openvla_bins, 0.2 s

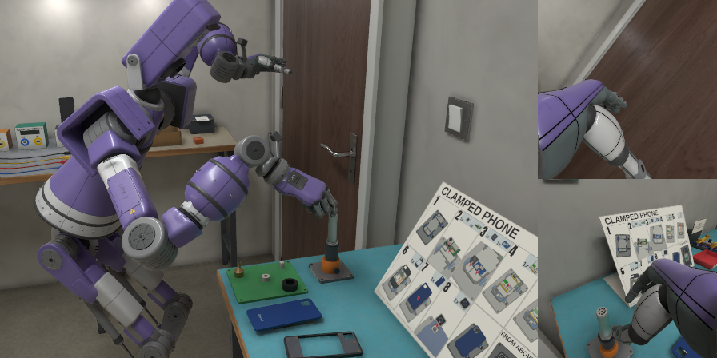R 123 73 1178, 36 64 67, 79 17 -59, 26, tips 15 19 125, 15 75 125, 7 44 74, -10 40 66. L 52 -352 1577, 97 15 20, 12 44 -89, 96, tips 15 12 123, 21 -106 124, 4 -106 125, -13 -107 122. Base. Camera 664, 0 -94 -35

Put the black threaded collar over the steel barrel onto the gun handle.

122 125 122 128 128 128 70 128 128 128 128 128 128 128 128 128 128 128 128 128 128 128 128 128 128 255 128 128 128 128 128 128 128 128 128 128 128 128 128 128 128
